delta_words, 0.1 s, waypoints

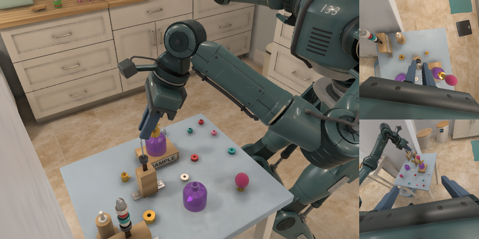R 109 233 904, -42 55 -72, -82 12 57, 110. L -83 395 479, -42 90 -8, -17 0 98, 16. Base. Camera 590, -2 61 79, 100 3 0

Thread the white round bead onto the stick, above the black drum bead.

L left 8 down 1 near 1 tipaway 0 close 6 B500500500
